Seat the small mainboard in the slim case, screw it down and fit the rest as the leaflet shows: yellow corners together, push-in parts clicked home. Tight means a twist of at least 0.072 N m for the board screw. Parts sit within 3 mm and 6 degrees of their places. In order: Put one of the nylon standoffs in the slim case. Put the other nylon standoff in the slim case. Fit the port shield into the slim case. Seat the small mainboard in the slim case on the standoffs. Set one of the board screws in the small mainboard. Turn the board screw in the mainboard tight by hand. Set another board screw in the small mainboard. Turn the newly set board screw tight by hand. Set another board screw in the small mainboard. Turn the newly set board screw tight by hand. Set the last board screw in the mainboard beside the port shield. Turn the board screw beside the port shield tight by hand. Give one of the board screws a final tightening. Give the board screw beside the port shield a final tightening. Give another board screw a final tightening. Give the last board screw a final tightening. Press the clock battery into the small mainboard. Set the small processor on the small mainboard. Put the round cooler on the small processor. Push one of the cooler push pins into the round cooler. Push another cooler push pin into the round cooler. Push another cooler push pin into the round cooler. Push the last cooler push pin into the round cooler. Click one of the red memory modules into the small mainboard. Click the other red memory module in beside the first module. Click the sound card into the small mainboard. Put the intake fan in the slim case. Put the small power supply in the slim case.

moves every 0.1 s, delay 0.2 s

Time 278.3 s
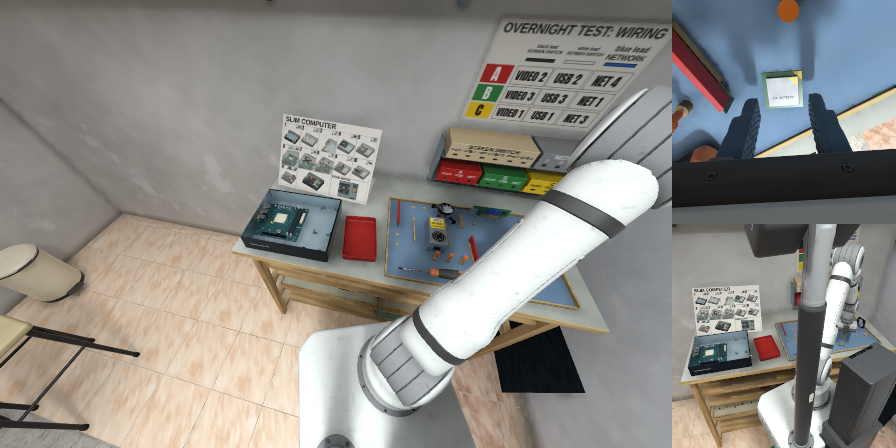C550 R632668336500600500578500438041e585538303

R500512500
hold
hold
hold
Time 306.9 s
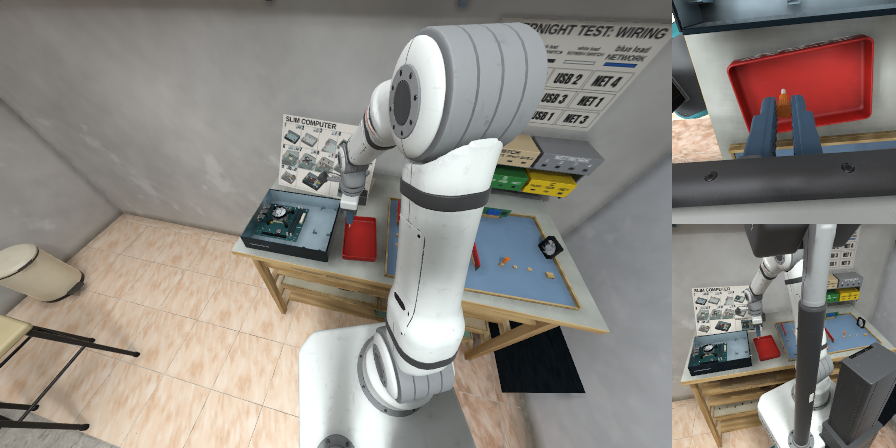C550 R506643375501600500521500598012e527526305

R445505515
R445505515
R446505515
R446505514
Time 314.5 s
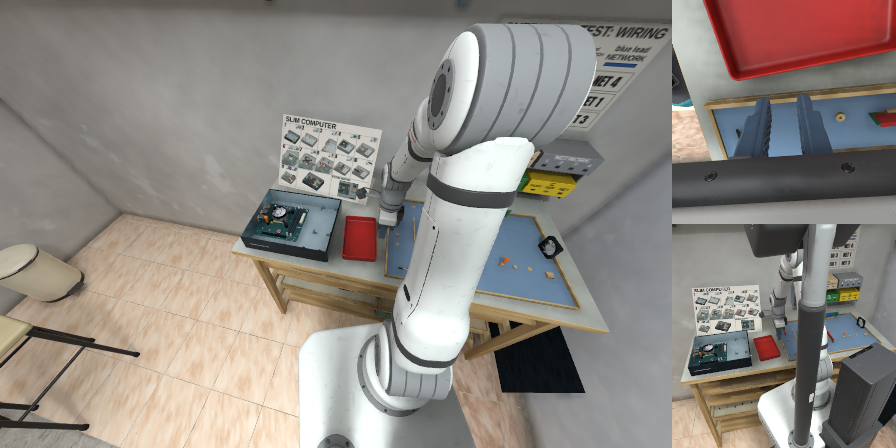C550 R548652365499600500521500598022e542525303

R554505487
R553506487
R553507488
R553508488
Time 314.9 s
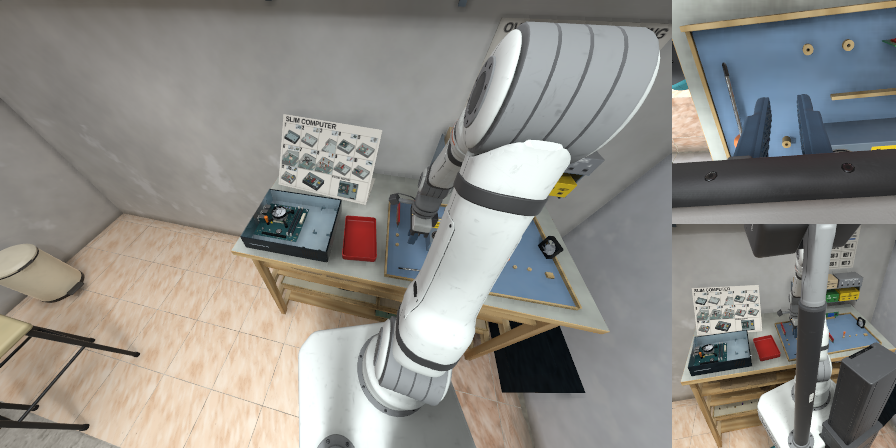C550 R571653359499600500521500598022e550525302

R550511488
R545513490
R533515493
R521516496
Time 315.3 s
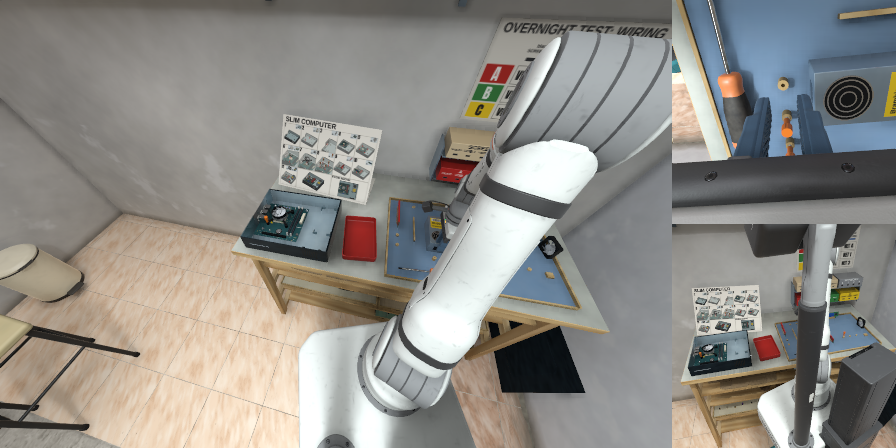C550 R592655353499600500521500598022e560528303

R510512498
hold
hold
hold
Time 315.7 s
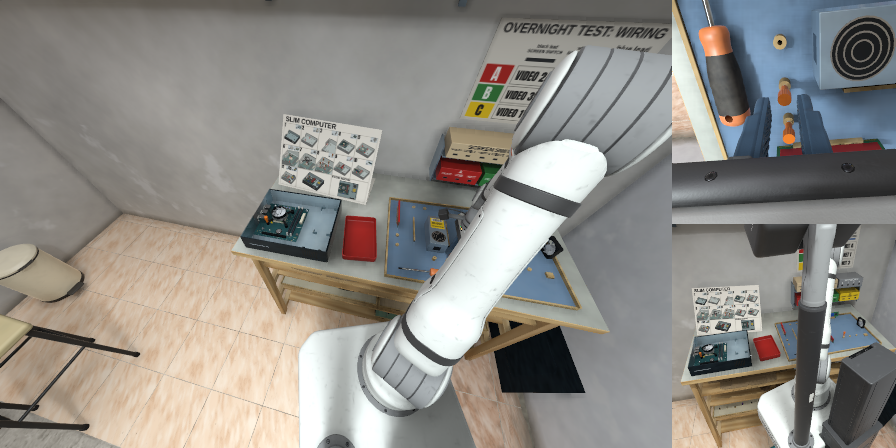C550 R600659352500600500521500598022e564529305

R500510501
R500516501
R500518500
R499515500
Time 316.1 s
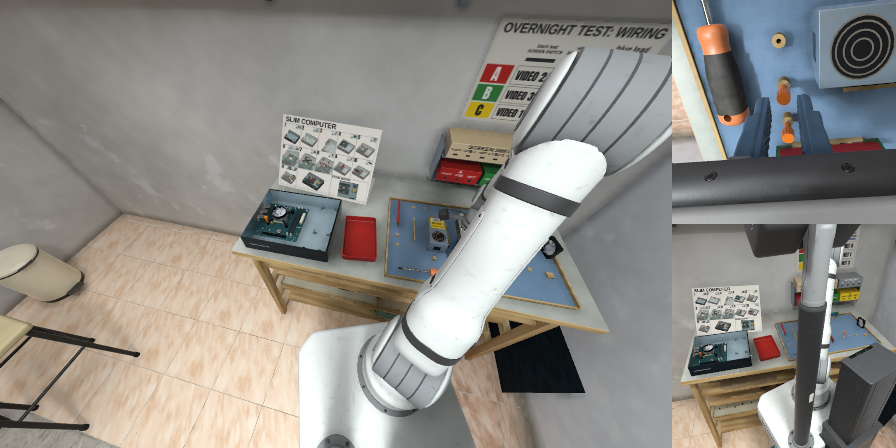C550 R600661352500600500521500598022e566530307

hold
R500505500
hold
hold
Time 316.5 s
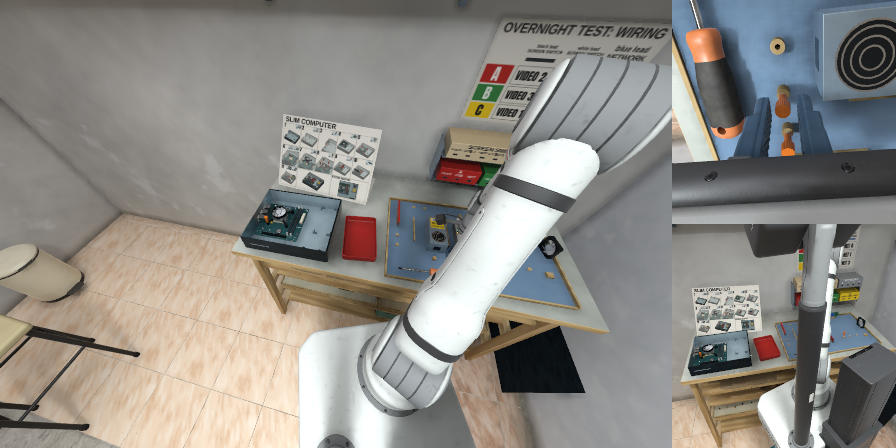C550 R600664352500600500521500598022e567532309

R500504500500500500478
hold
hold
hold
hold
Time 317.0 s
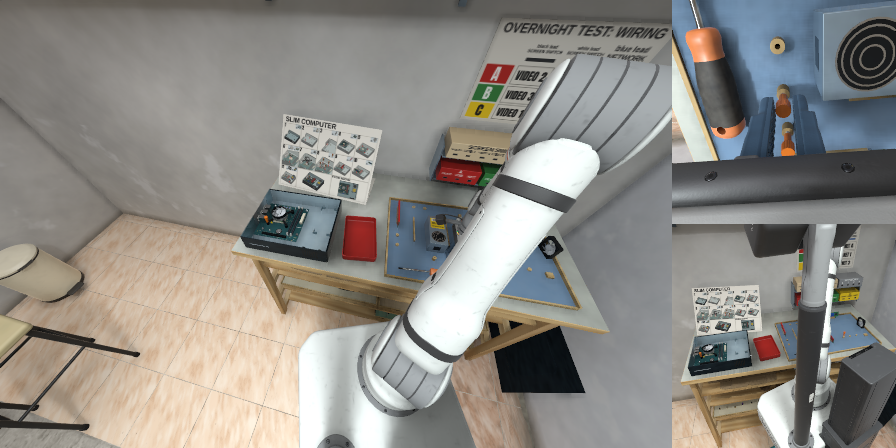C550 R600664352500600500521500598012e567532309

hold
R500498500
R500492500
R500487500
R500486500
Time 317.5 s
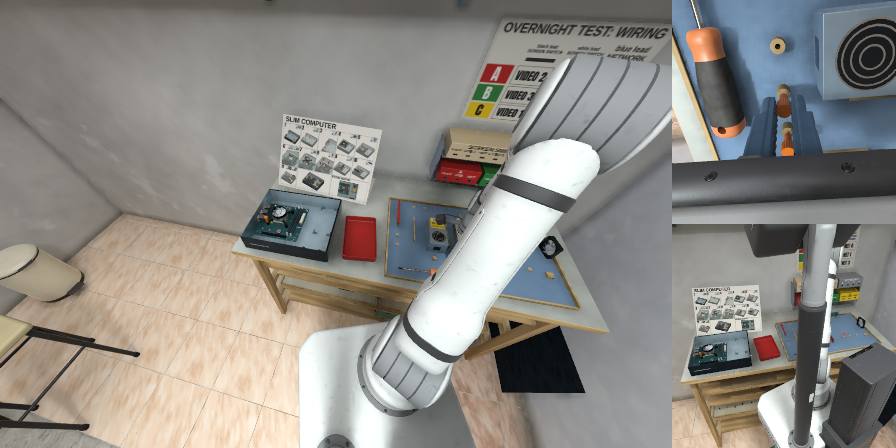C550 R600663352500600500521500598012e566531307

R500492500
hold
hold
hold
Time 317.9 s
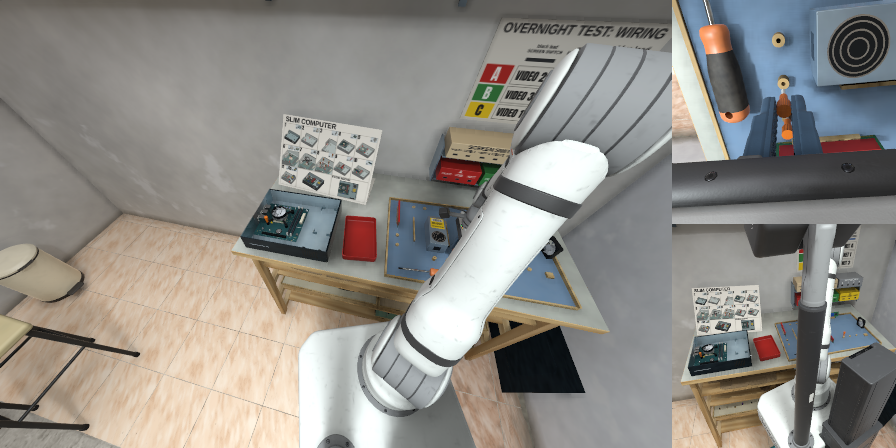C550 R600657352500600500521500598012e563529304

R497493501
R491484504
R477480509
R465482514
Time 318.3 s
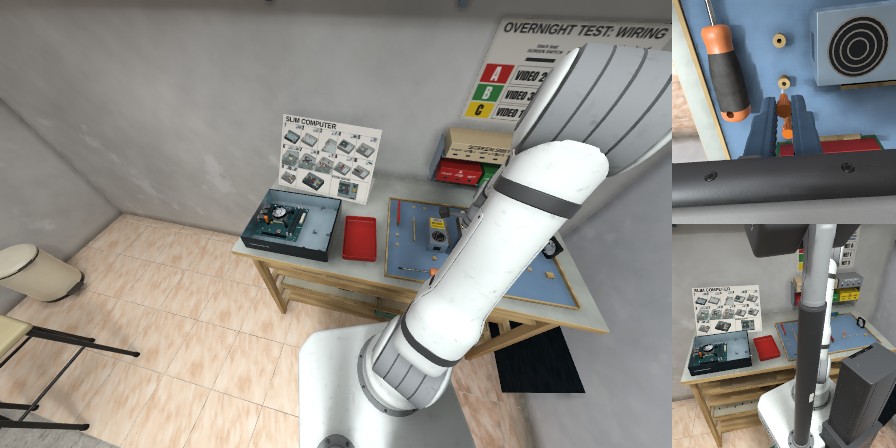C550 R599654352500600500521500598012e560527302

R456486517
R452491518
R450496519
R449499520
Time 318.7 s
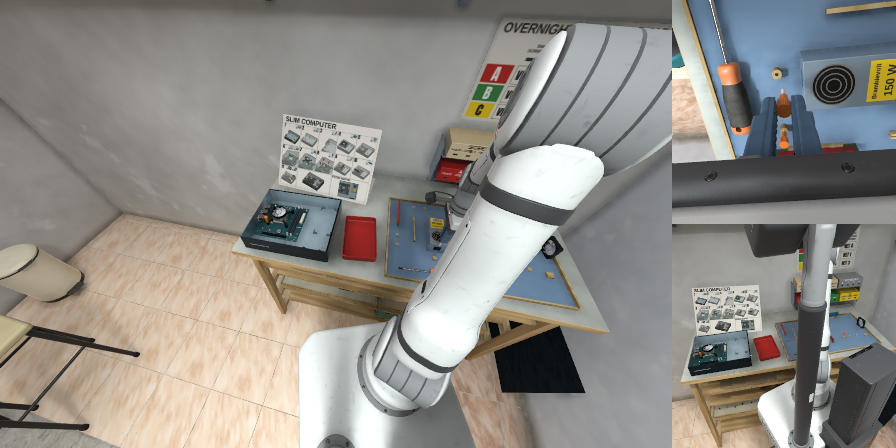C550 R584645359501600500521500598012e551524298

R449501520
R450502520
R450503520
R449504520
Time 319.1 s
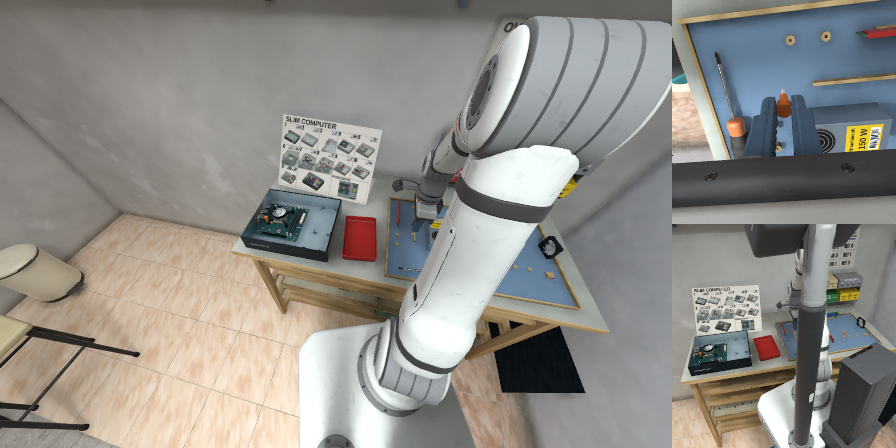C550 R559643368501600500521500598012e544524300

R448504520
R449504521
R449505521
R449505520
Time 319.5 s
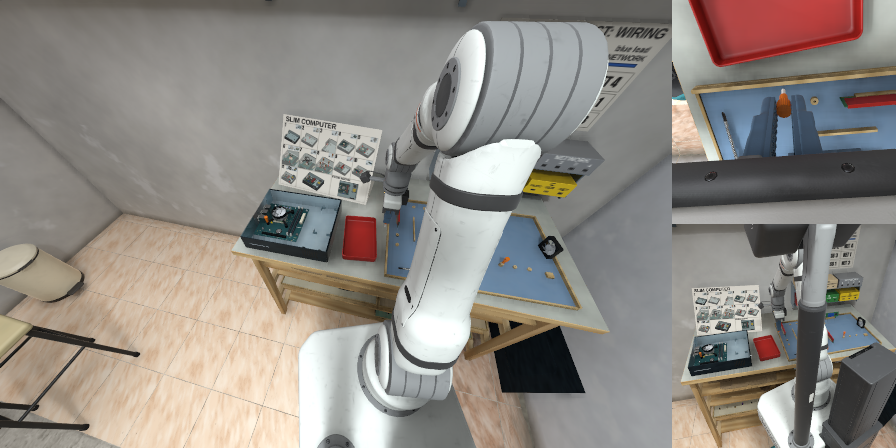C550 R540643375501600500521500598012e537525306

R449505520
R449505520
R449505521
R449504521
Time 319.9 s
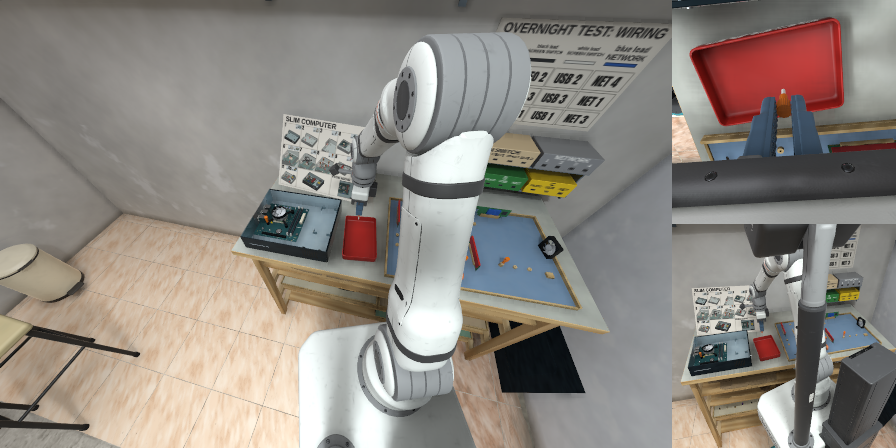C550 R518643384500600500521500598012e529529313

R449505520
R449506520
R450507520500500500500
R450508520
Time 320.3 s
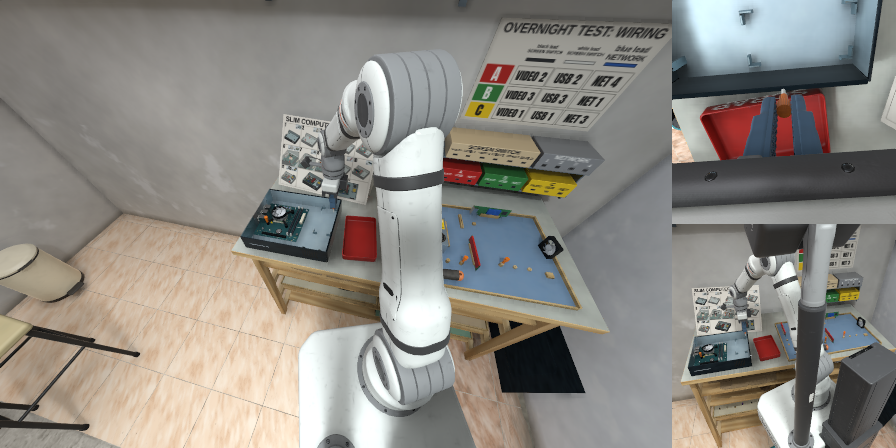C550 R493643394500600500521500598012e519535321

R450511520
R451513519
R455518518
R461522515
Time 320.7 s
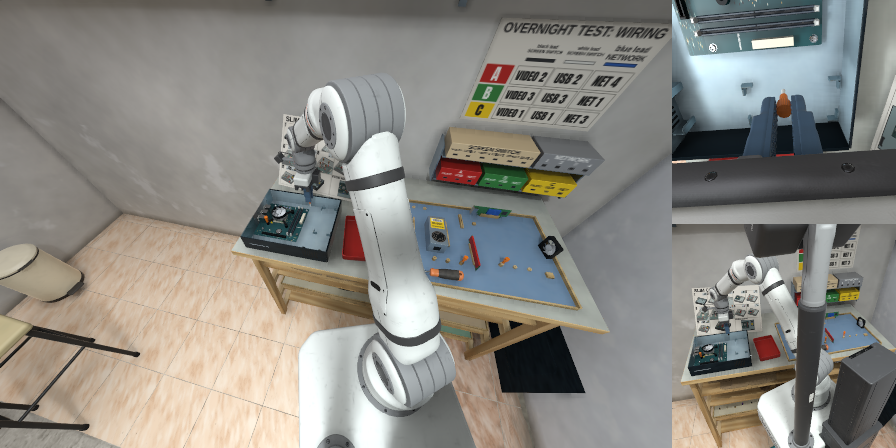C550 R474646401501600499521500598012e507544330

R474524510
R487522505
R496514502
hold
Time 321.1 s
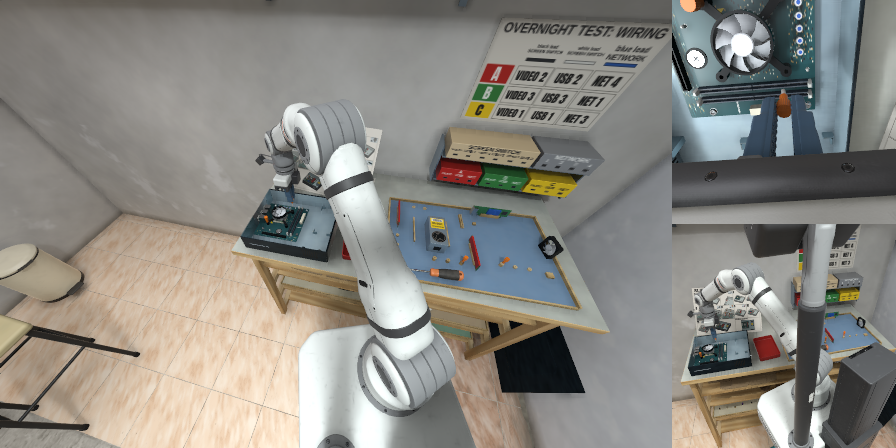C550 R460653407501600499521501598012e500553336

R500504500
hold
R500505500
R501511500
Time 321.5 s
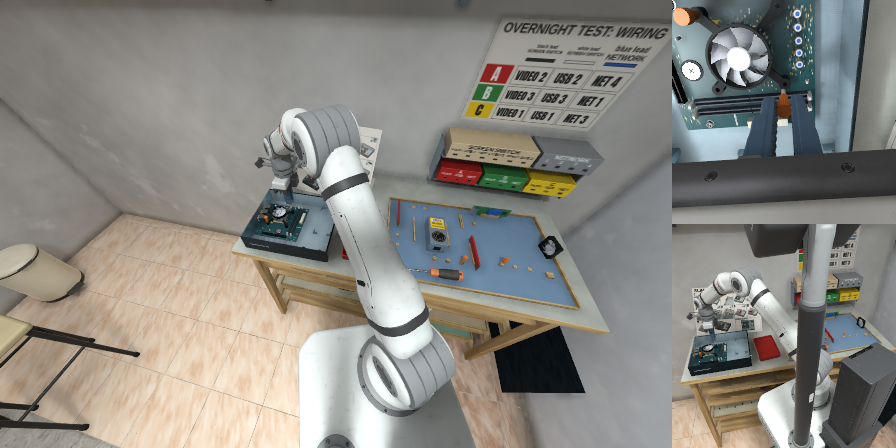C550 R459655407500600500521500598012e499554336

R501516500
R501515501
R500510500
R500507500501500500500
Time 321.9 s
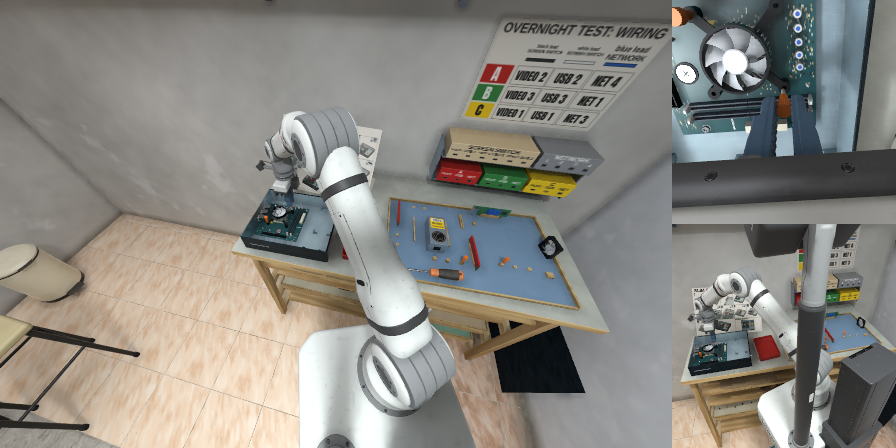C550 R459659407500600499521500598012e499555337

R500507500
R500506500
hold
R500504499
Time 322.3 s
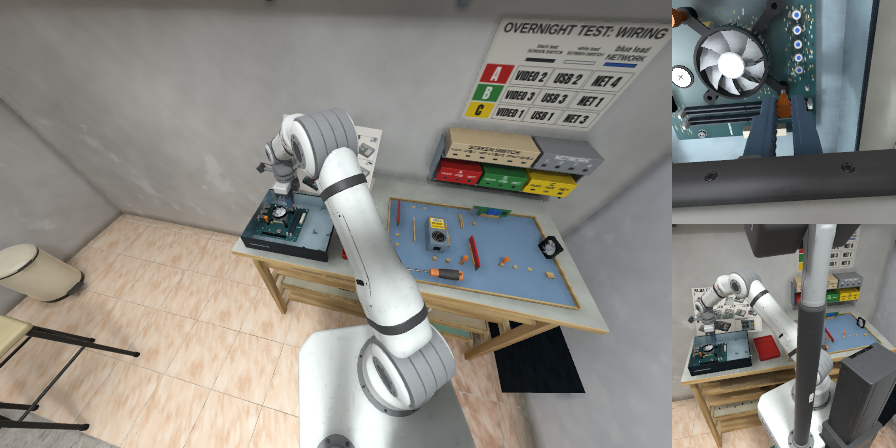C550 R459660408500600500521500598012e499556337

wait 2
R500506500
R500509500
R500511499
R500510499
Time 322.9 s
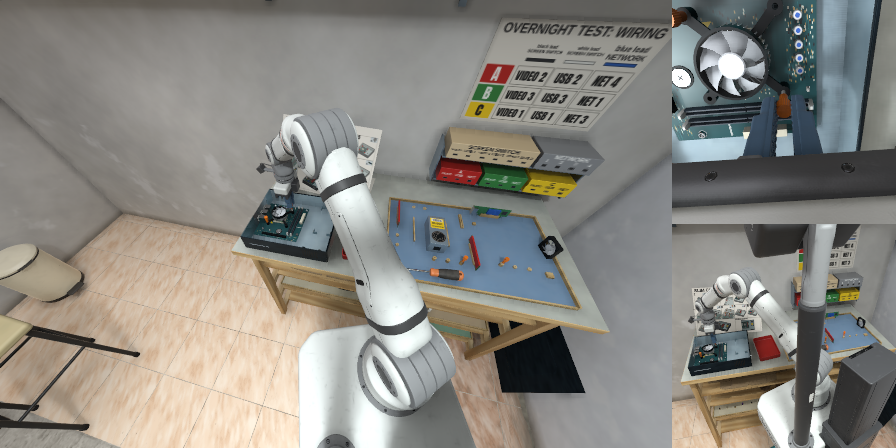C550 R459661407500600500521500598012e498556338

R500509500
R500509500
R500509500
R500510500
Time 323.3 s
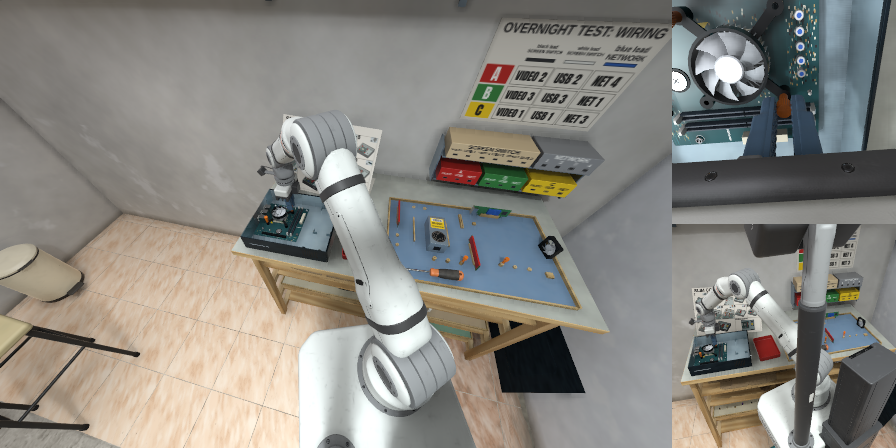C550 R459663407500600500521500598012e498557339

hold
hold
R500507501
R500505501
R500503501
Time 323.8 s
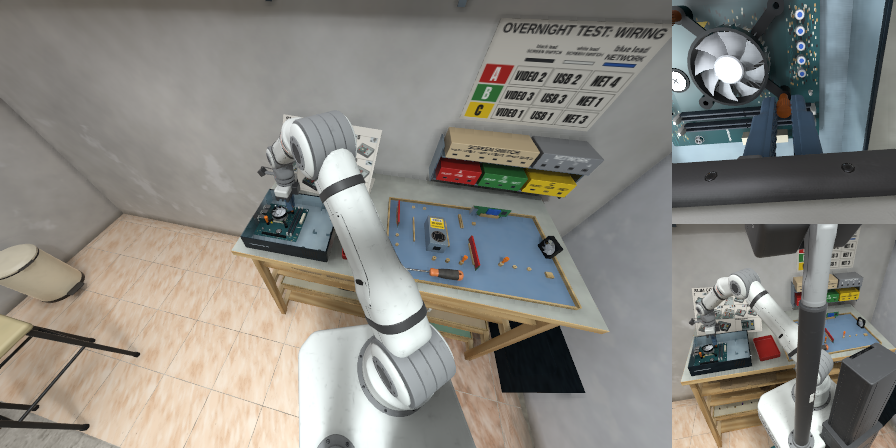C550 R459663407500600500521500598012e498557339

R500502500
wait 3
R500502501500500500514
R500502501500500500507
hold
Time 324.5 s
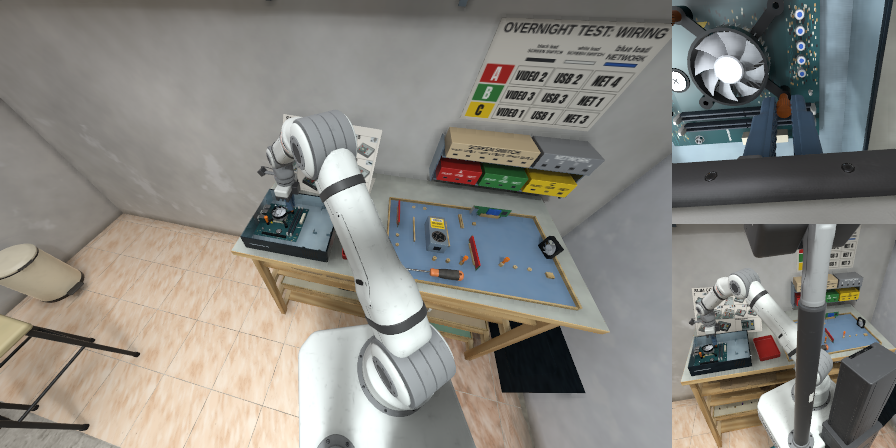C550 R459663407500600500521500598012e498557338

R500502500
hold
hold
hold
R500504500
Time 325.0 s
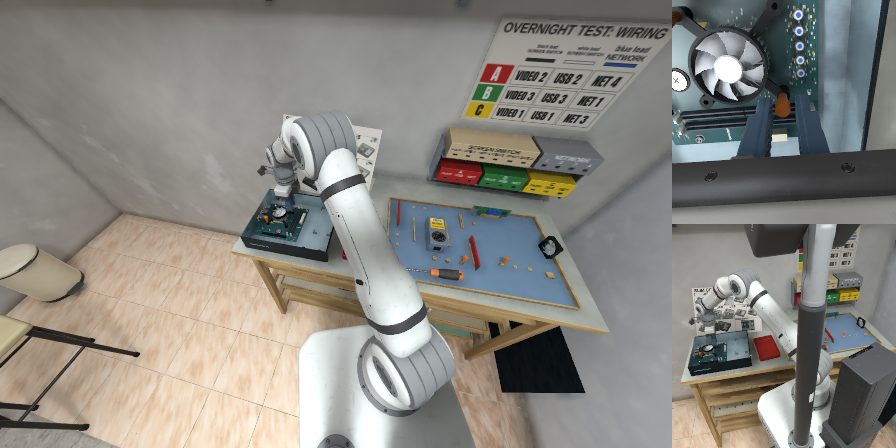C550 R459663407500600500521500598019e498557338

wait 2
R505495498
R512487495500500500503
R525484490
R537487486
R545491483
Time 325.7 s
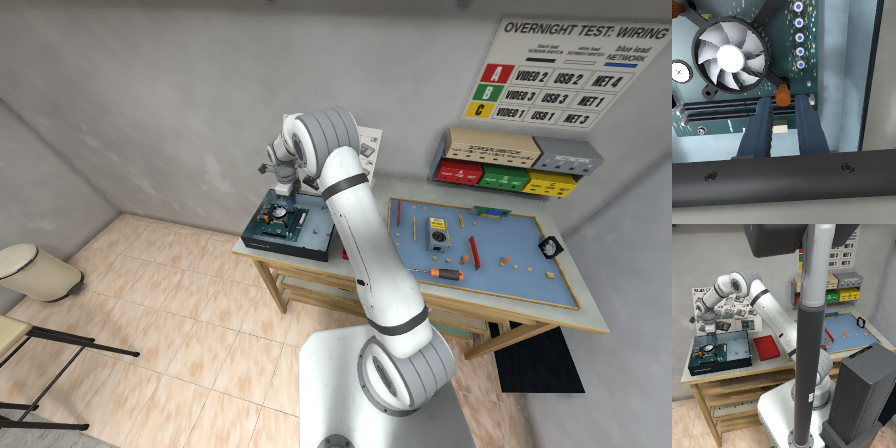C550 R465657405500600500521500598022e502551335

R548494481
R549497481
R549499481
R550501481
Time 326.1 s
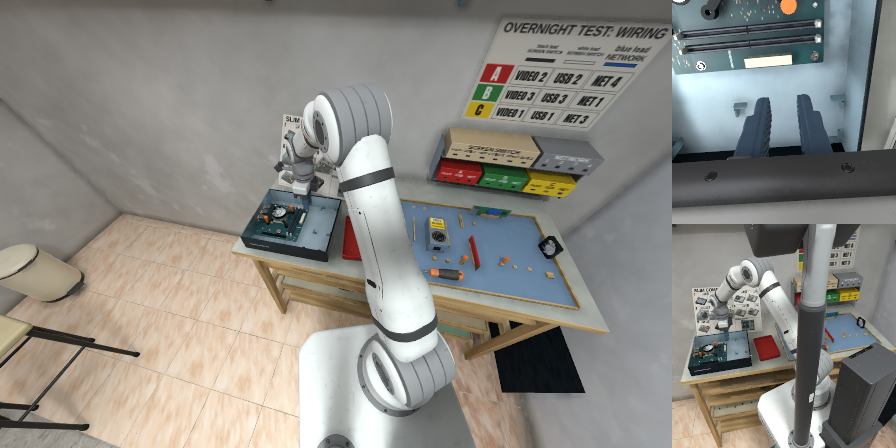C550 R482653399500600501521499598022e513541328

R549502481
R549503481
R549503481
R550504481
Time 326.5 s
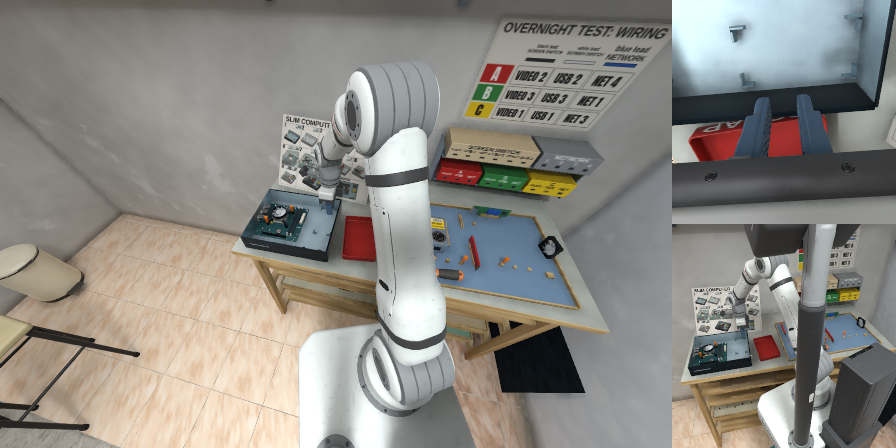C550 R504652390500600501521499598022e524534321

R550504481
R549504481
R549503481
R549503481
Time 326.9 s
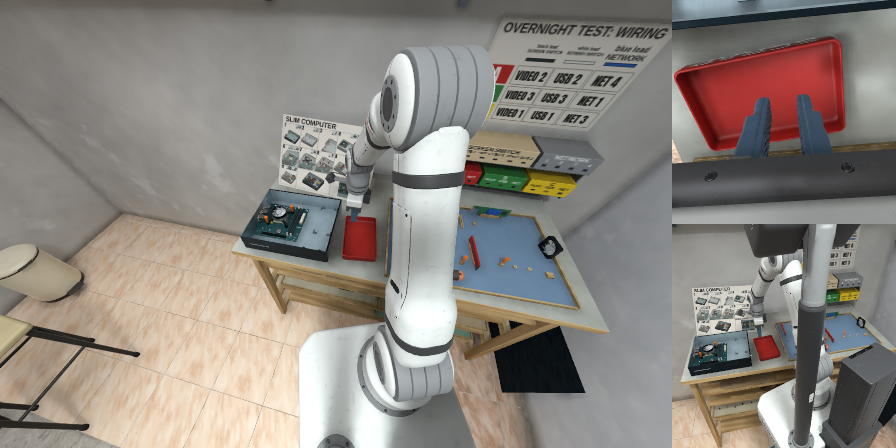C550 R525652382500600501521499598022e533530315

R550504481
R550504482
R549504482499500500500
R549504481
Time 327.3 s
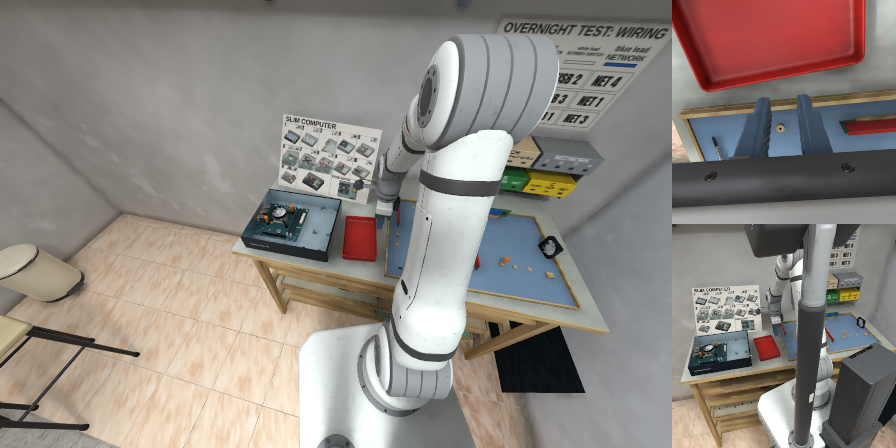C550 R547652374500600501521499598022e542527309

R549504481
R550504482
R550504482
R550505482
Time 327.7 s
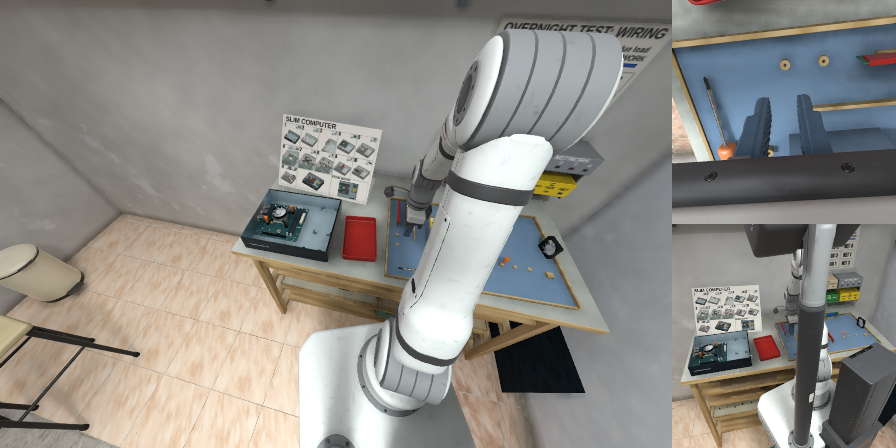C550 R568652366499600500521500598022e550526306

R550506481
R550508481
R549509482
R546511484
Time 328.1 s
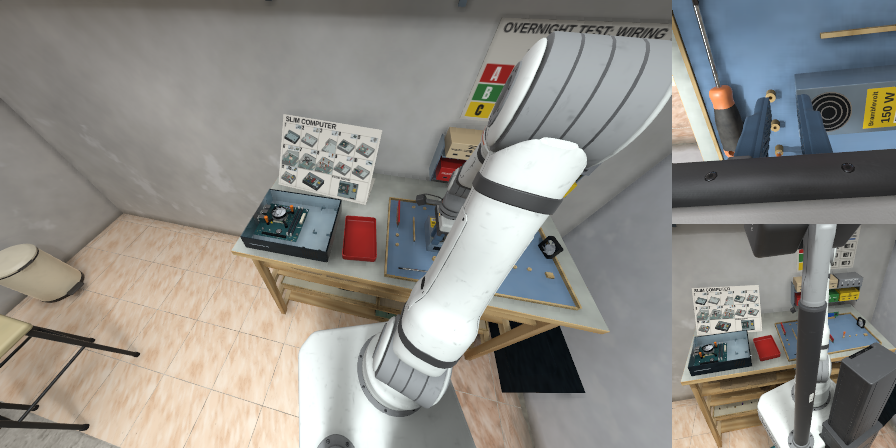C550 R590653358500600500521500598022e559527304

R541513485
R530515490
R518516494
R508512498
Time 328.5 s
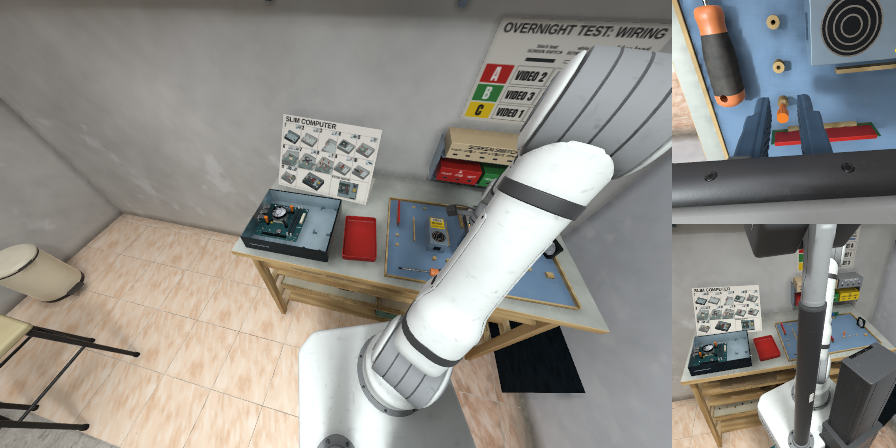C550 R608656351500600500521500598022e568530304

hold
hold
R500503500
R500505500
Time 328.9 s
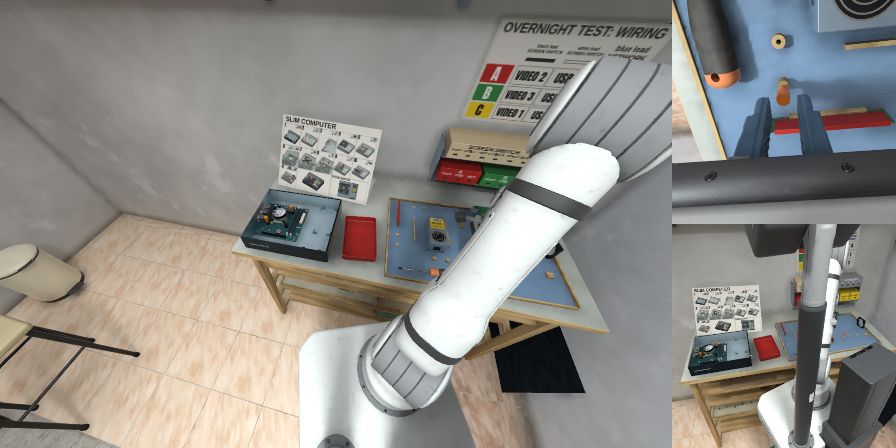C550 R611659350500600500521500598022e570531305

R501510500
R501515500
R500516500
R500515500
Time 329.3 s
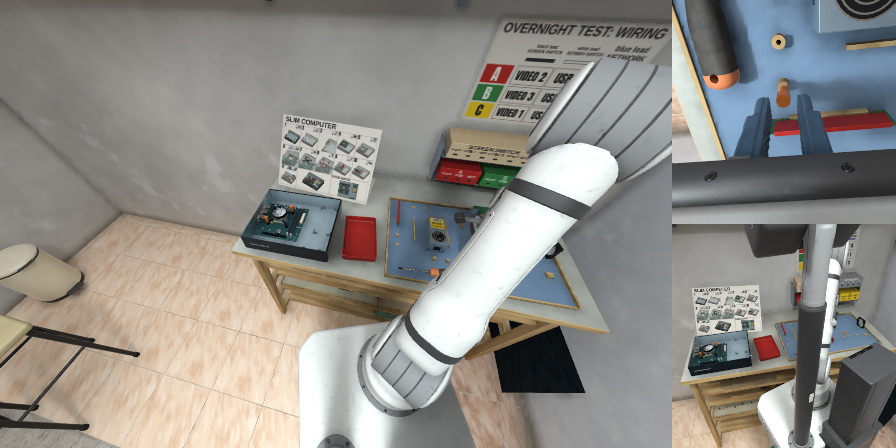C550 R612661350500600500521500598022e571532306

R500510500501500500500
hold
hold
hold
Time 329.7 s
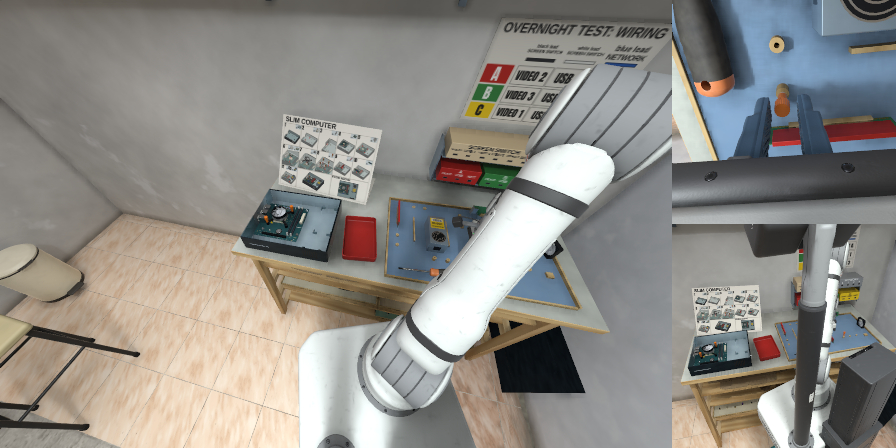C550 R612664350500600500521500598022e572533308

R500504500500500500478
hold
hold
hold
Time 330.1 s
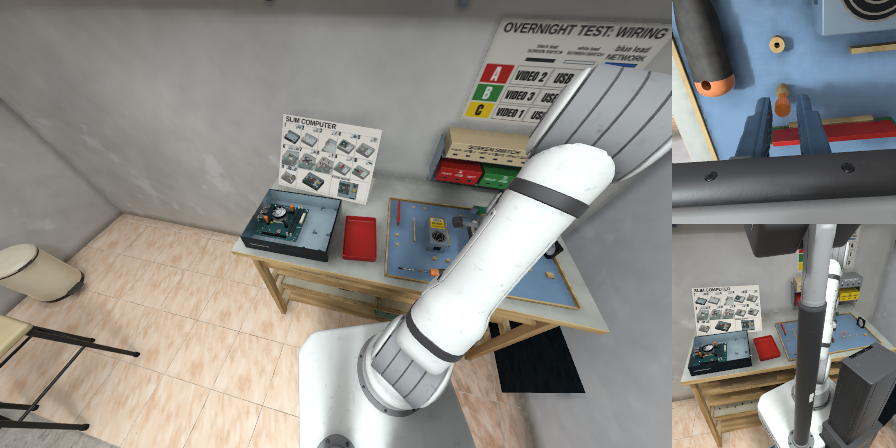C550 R612664350500600500521500598013e572533308

hold
hold
R500498500
R500492500
R500487500
